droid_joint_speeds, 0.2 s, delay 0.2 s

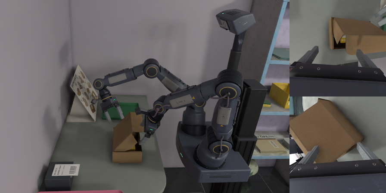R joints -11 58 -29 56 27 97 -53, 536 -144 150, -42 43 -80, 55 -57 -60, 110. L joints -8 11 14 123 -21 30 31, 405 75 200, 32 -31 -89, -11 -95 29, 110. Torso joints 506. Base. Camera 552 1126 908, -12 -90 -43, -99 10 7

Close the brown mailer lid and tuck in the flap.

[-0.16, 0.15, 0.11, 0.01, 0.07, -0.20, 0.19, 0.00, -0.31, 0.28, -0.13, -0.03, -0.32, -0.17, 0.49, 0.00, 0.000, 0.000, 0.000, 0.00]
